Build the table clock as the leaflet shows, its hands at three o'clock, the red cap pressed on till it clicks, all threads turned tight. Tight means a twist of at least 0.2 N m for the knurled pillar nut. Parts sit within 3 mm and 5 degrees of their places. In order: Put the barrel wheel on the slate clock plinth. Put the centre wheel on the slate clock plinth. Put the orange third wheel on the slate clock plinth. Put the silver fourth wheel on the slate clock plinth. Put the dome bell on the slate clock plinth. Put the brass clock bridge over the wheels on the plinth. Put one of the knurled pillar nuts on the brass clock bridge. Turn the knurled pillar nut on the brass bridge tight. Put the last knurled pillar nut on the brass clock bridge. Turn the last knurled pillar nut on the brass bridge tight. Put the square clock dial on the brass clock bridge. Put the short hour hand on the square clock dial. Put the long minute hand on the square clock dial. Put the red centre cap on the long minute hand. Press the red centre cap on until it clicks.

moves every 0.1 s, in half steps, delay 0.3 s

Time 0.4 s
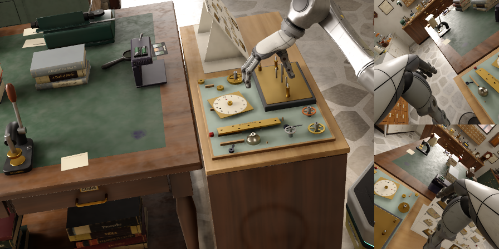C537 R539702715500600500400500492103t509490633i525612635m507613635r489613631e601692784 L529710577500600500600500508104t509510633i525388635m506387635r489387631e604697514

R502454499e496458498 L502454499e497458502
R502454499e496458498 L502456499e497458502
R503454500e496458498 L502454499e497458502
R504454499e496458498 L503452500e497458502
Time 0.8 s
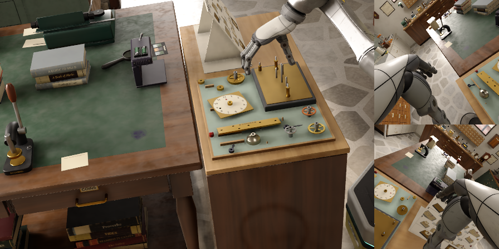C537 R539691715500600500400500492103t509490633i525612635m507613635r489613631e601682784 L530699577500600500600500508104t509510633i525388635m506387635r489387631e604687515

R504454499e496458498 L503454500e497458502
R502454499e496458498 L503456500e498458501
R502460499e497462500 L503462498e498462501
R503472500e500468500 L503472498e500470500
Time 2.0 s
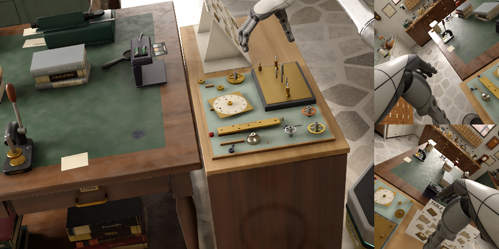C537 R539675715500600500400500492103t509490633i525612635m507613635r489613631e601666784 L529683577500600500600500508104t509510633i525388635m506387635r489387631e604671514

R502512476486498495500e493510498
R503520460478498491500e493510498
R505526446470500487500e492512496
R508530434463502483500e491516494
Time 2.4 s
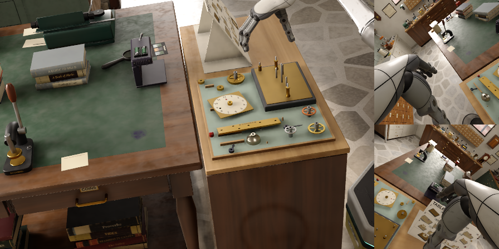C537 R539677712502600495400502491103t509490633i525612635m507613635r489613631e601667784 L530683577500600500600500508104t509510633i525388635m506387635r489387631e604670514

R513532423455504476500e489524496
R516530414446508470500e488528494
R517526408440514462500e488530494
R515520406433520453500e489540496
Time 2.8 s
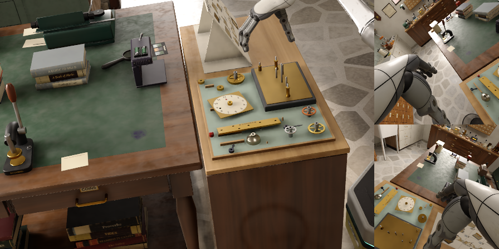C537 R541683697515594469401513490103t509490633i525612635m506613635r489613631e599670783 L530683577500600500600500508104t509510633i525388635m506387635r489387631e604670514

R508510407426526443500e488542494 Le497504502
R496504414423534433500e490546493
R480500425423544423500e492550493
R457502442422552411500e492552493
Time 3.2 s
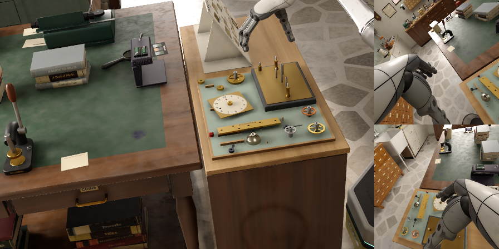C537 R545686674535558426410542491103t509490633i525612635m506613635r489613631e597677782 L530683577500600500600500508104t509510633i525388635m506387635r489387631e604670514

R431514464421560399500e493552490
R402534488423568390500e494558489
R382556515425574382500e495556486
R376582534425576379500e495552486
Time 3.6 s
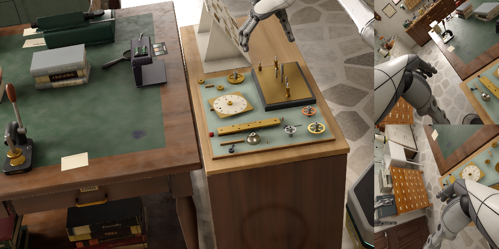C537 R534685660515486402449584481103t509490633i525612635m506613635r489613631e595687780 L530684577500600500600500508104t509510633i525388635m506387635r489387631e604671514

R381588548432574384500
R396582552437568392500
R418562543440558402500
R435538530444548414500
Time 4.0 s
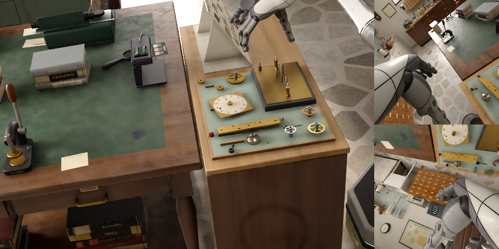C537 R504699668437460433509581443103t509490633i525612635m506613635r489613631e594697778 L529683577500600500600500508104t509510633i525388635m506387635r489387631e604670514

R450520517447540422500e475498476
R464512502450532425500e475496476
R480510487452524428500e474496475
R492510479455522429500e474492475
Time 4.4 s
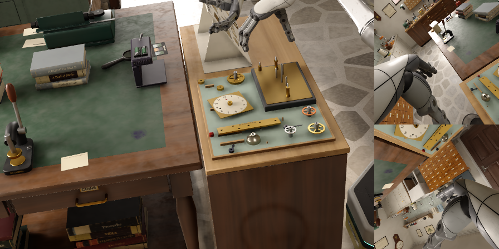C537 R486710677403496474523536409103t509490633i525612635m506613635r489613631e590699774 L529683577500600500600500508104t509510633i525388635m506387635r489387631e604670514

R506516471459518428500e474488475
R517520470465514429500e475486476
R525524474472514431500e480490480
R530528483480514433500e481486481
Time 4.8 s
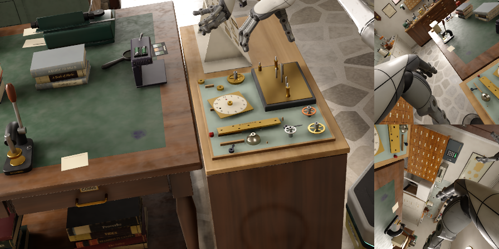C537 R484716673411542483515491401103t509490633i525612635m506613635r489613631e585698769 L529683577500600500600500508104t509510633i525388635m506387635r489387631e604670514

R534536499487514432500e486482488
R538540521497514435500e494488495
R542544543505512439500e496492498
R540540555511508447500e497492500
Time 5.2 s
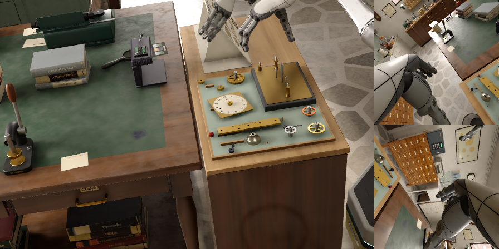C537 R491724669441578481494472404103t509490633i525612635m506613635r489613631e582695766 L530683577500600500600500508104t509510633i525388635m506387635r489387631e604670514

R538532561514506455500e502496503
R536524558514504462500e502496503
R532520553513502468500e501496502
R528512544511500474500e500498500
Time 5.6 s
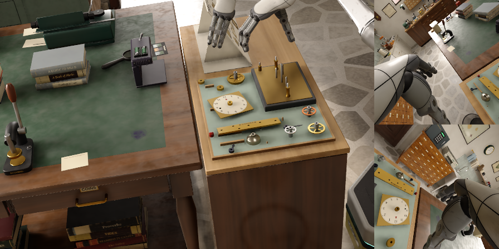C537 R501734680476596490477484404103t509490633i525612635m506613635r489613631e583694767 L529683577500600500600500508104t509510633i525388635m506387635r489387631e604670514

R523508538510500480500e499500498
R519506529506500485500
R511502519504500492500
R507500510504500495500
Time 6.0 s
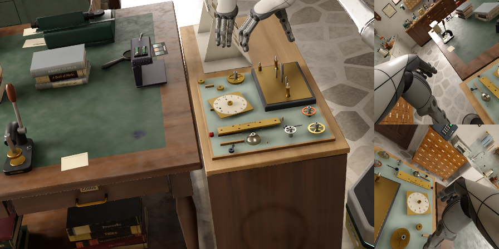C537 R508738691496600498474497403103t509490633i525612635m506613635r489613631e584693769 L530683577500600500600500508104t509510633i525388635m506387635r489387631e604670514

hold
hold
hold
hold
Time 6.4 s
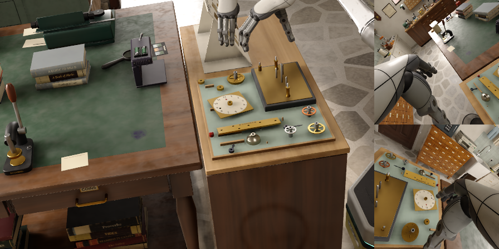C537 R510739693500600500474500403103t509490633i525612635m506613635r489613631e585692769 L530683577500600500600500508104t509510633i525388635m506387635r489387631e604670514

R503496500
R504496499
hold
R503498500
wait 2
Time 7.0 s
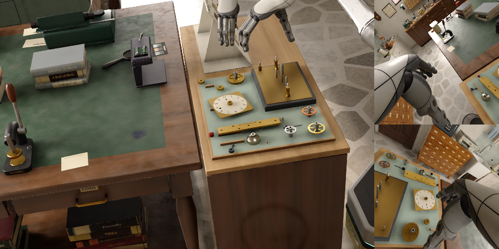C537 R510738693500600500474500403103t509490633i525612635m506613635r489613631e585692769 L530683577500600500600500508104t509510633i525388635m506387635r489387631e604670514

Rm500499500
Ri498500500m499487501r500493501
Ri495500500m499454486r499465497
Ri493500500m499443464r499435471
Ri494500499m501454452r500443448
Ri497500500m501480464r500471447
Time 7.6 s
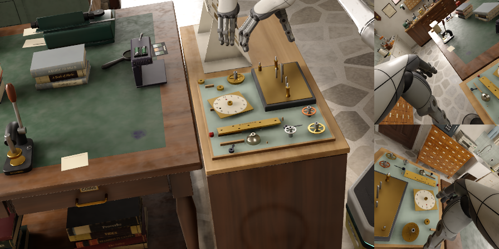C537 R510738693500600500474500403096t509490633i523612635m506592634r488600632e585692769 L530683577500600500600500508104t509510633i525388635m506387635r489387631e604670514

Ri498502499m501495485r501494474
Rm501498493r501499493
Rm500500495r501500496
hold
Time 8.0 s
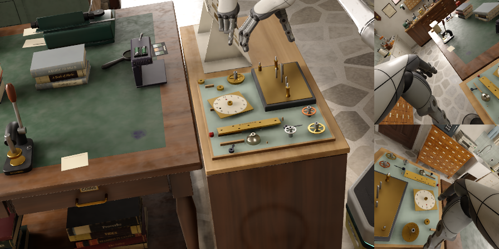C537 R510738693500600500474500403073t509490633i517611635m506547585r489543576e585692769 L530683577500600500600500508104t509510633i525388635m506387635r489387631e604670514

hold
R503504500t501504501i500493502
R503512500t501508501i500489502
R500516500t502510501i500487501
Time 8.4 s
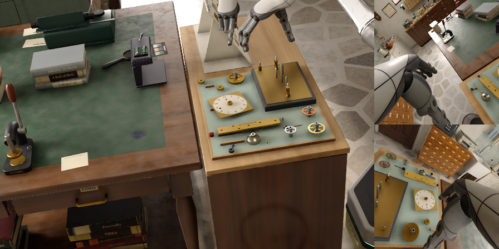C537 R510738693500600500474500403073t509490633i516613634m506547581r489543572e585692769 L530683577500600500600500508104t509510633i525388635m506387635r489387631e604670514

R500514500t502510500i500489500
R501514502t502509499i500491499
R501514502t502509500i500491500
R503516500t502509500i500490500
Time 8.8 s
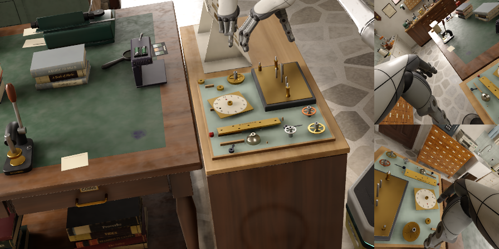C537 R510742693501600500474500403055t510501634i516598636m506547581r490543572e585694769 L529683577500600500600500508104t509510633i525388635m506387635r489387631e604670514

R503520500t502510500i500490500
R501524502t502510500i500489500
R500524500t502510500i500489500
R500524500t501508500i500489500
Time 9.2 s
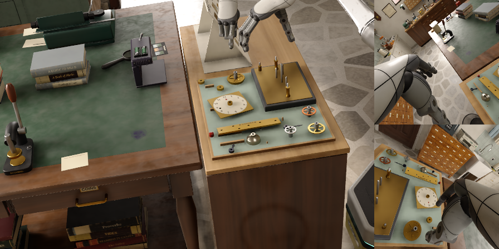C537 R510746694501600500474500403037t512513634i516585636m506547581r490543572e585696769 L530683577500600500600500508104t509510633i525388635m506387635r489387631e604670514

R501526502t501507500i500495500
R501526502t501508501i500496500
R501524502500500503500t500507499i501489498m500500499r500500499
R501524502t500499500i500498500m500500499
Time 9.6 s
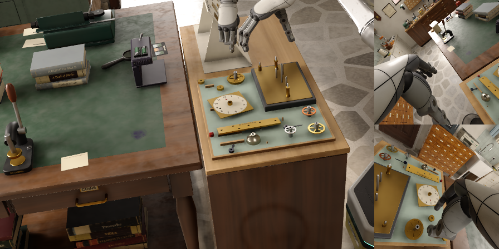C537 R509752694501600500474500403020t514523634i517573636m507547580r490543572e585699768 L529683577500600500600500508104t509510633i525388635m506387635r489387631e604670514

R501526502t500499500m500500501
R501526502t500501501m500500501
R500524500i499502500r500500501
R500524500t500502500
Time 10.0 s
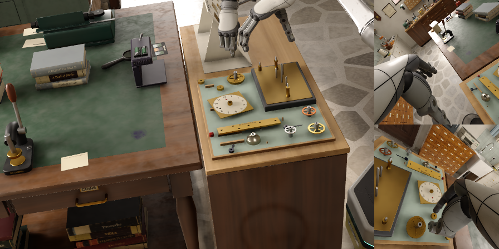C537 R509758694500600500474500403015t515527634i517569635m507547580r490543571e586702768 L530683577500600500600500508104t509510633i525388635m506387635r489387631e604670514

R501524502
R501522502i500501500
R501520502
R503516500
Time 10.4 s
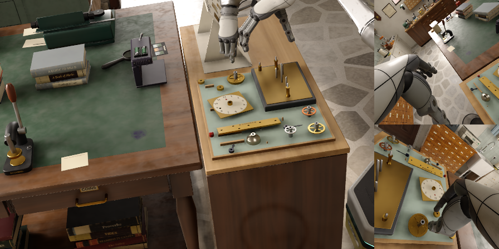C537 R508764694500600500474500403013t515529635i516571635m507547581r490543572e586706767 L529683577500600500600500508104t509510633i525388635m506387635r489387631e604670514

R502512499
R500512500
R501512502
R501512502
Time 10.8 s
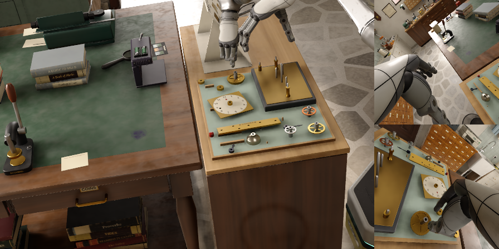C537 R508768695500600500474500403013t515529634i517571635m507547581r490543572e586708766 L530683577500600500600500508104t509510633i525388635m506387635r489387631e604670514

R501512502
R503506500
hold
hold
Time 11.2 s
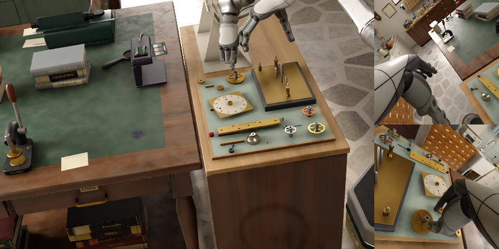C537 R508771695500600500474500403013t515529634i517571635m507547581r490543572e586709765 L530683577500600500600500508104t509510633i525388635m506387635r489387631e604670514

R506512495
R510528493
R508532494
R503526498500500500500
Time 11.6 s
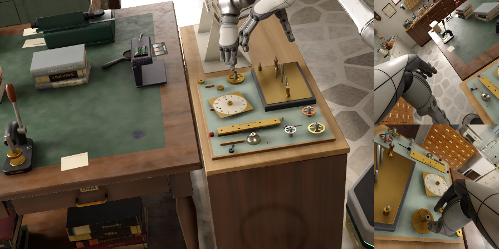C537 R508773695500600500474500403013t515529634i517571635m507547581r490543572e586710765 L530683577500600500600500508104t509510633i525388635m506387635r489387631e604670514

R503514500
hold
hold
Rt501502500i500498500
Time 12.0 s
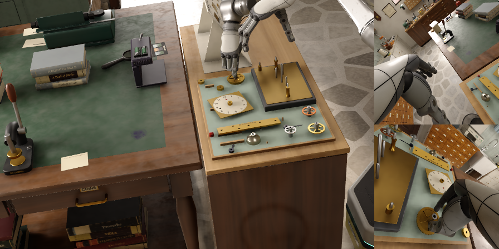C537 R509779694500600500474500403013t515529634i517571635m507547581r490543572e587713764 L529683577500600500600500508104t509510633i525388635m506387635r489387631e604670514

Rt501506500i500495500
hold
Rt501505500i500495500
Rt501505500i501495500
Rt501504500i501495500
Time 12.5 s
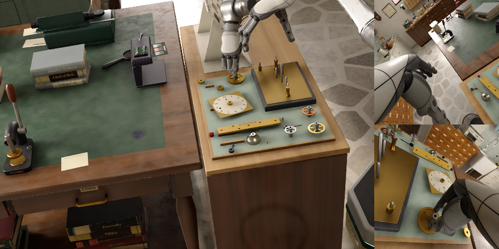C537 R509779694500600500474500403007t516534634i517567636m507547581r490543572e587713764 L530683577500600500600500508104t509510633i525388635m506387635r489387631e604670514

Rt501505500i501495500
Rt500503499i500497499m500500499r500500499
Rt501506498i501494498m500500497r500500497
Rm500500496
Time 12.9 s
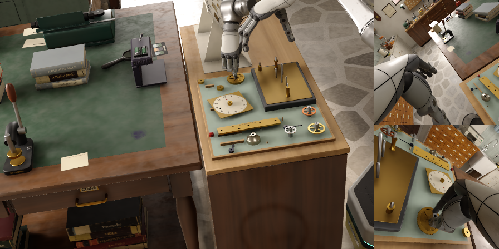C537 R509779694500600500474500403001t516538635i517563636m507547581r490543572e587713764 L530683577500600500600500508104t509510633i525388635m506387635r489387631e604670514

Rt501508498i501492498r500500497
Rt501508498m500500497r500500497
Rt501508498m500500497r500500497
Rt501508498m500500497r500500497
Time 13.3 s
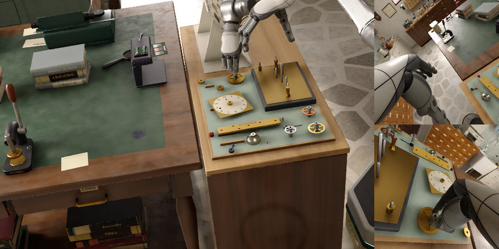C537 R509779694500600500474500403000t517538634i518562636m507547577r490543569e587713764 L529683577500600500600500508104t509510633i525388635m506387635r489387631e604670514

Rt501508498m500500497r500501497
Ri501492497m500500497
R503490500t501509497m500500497r500501498e493490498
R503480500t501509497m500500497r500501498
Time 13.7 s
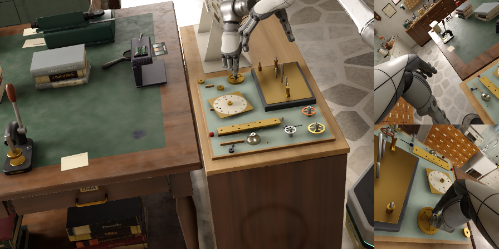C537 R509779694500600500474500403000t517538635i517562636m507547573r490544565e587713764 L530683577500600500600500508104t509510633i525388635m506387635r489387631e604670514

R504468499500496500500t501508498m500501498
R512460493500492500500t500501500i500499500
R532446479500482500500t500501500i500498500m500500501r500500501
R549434466499472498500t500498501i500502501m500499511r500498509
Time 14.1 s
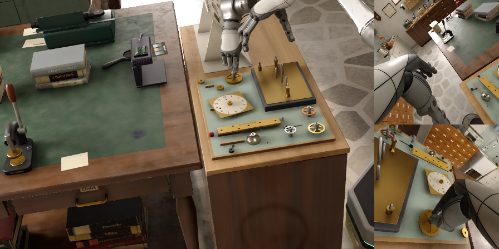C537 R509775694500600500476500403000t518544633i518557634m507548570r489545562e586710765 L529683577500600500600500508104t509510633i525388635m506387635r489387631e604670514

R561430458499466498500t500501501i500499501r500498509
R565428454499464498500t500502501i500498501
R568428454499464498500t500504500i500497500
R551448468499474498500t501504499i501495499m500500499
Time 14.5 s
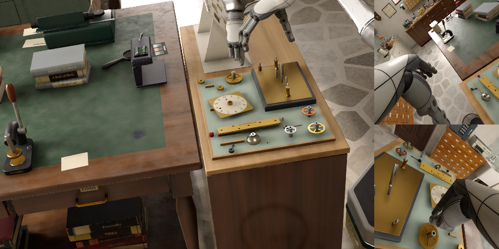C537 R519762687500600500494500400000t517542634i518558635m507547578r490543569e586705767 L530683577500600500600500508104t509510633i525388635m506387635r489387631e604670514

R522478486t501510497i502490497m500500497r500501498
Rt501506498i501494498m500500496r500500497
Rm500500497r500500497
R503498500500500500500t500505499i500497499m500500497r500500497
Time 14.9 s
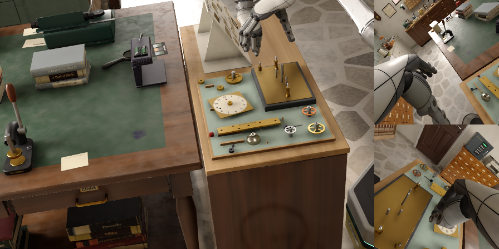C537 R529751680499600499512499401000t517544635i518556636m507547579r489543571e585701767 L530683577500600500600500508104t509510633i525388635m506387635r489387631e604670514

Rt501503499i500501500m500499500r500501500
Rt501503499m500500502r500500502
Rm500500503r500500503
Rm500500503r500500503
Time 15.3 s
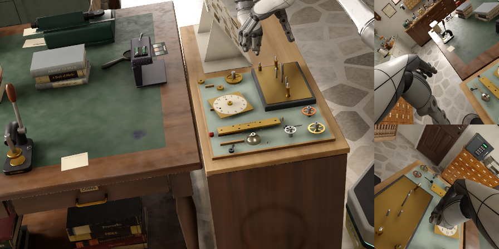C537 R529751680500600499512499401000t517542635i518555635m507547575r489544567e585701767 L529683577500600500600500508104t509510633i525388635m506387635r489387631e604670514

Rr500500502
hold
hold
hold
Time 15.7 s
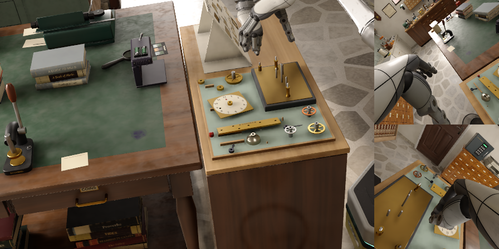C537 R529751680500600499512499401000t517542635i518555635m507547580r490544571e585701767 L530683577500600500600500508104t509510633i525388635m506387635r489387631e604670514

hold
hold
Rt501503499
Ri500502500m500500501
hold
Ri500501500
hold
Rm500500499
hold
hold
hold
hold
hold
Ri500502500
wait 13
Rt501503499
hold
hold
Rr500500499
hold
hold
R488510511501506502500
R473524520501514502500t500498499i499507501
R463532527500518500500t499490500i498519503m500500501r500500501
R457538532500522500500t498486499i498519501
R452542536500524500500i498517500
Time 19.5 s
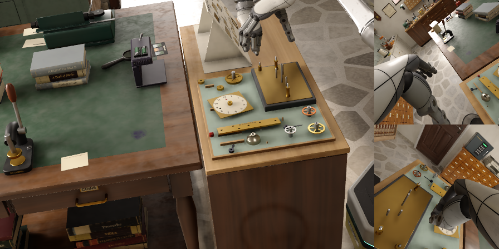C537 R526753682499600500509500400000t517541635i519554635m507547579r490544570e585702767 L530683577500600500600500508104t509510633i525388635m506387635r489387631e604670514

R449542535501524502500i499507498
R452542533501524502500t500499500
R458538531501524502500i499500499
R463532527501520502500
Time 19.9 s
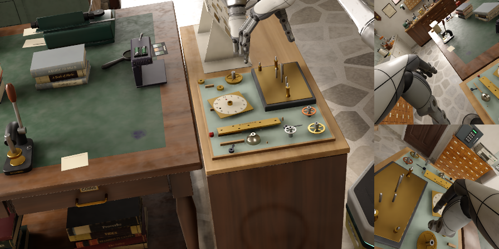C537 R516762689501600500492500400015t515528634i517573637m507547580r490544571e585706765 L529683577500600500600500508104t509510633i525388635m506387635r489387631e604670514

R473524520500514503500
R486512511500508503500t500501500
hold
hold
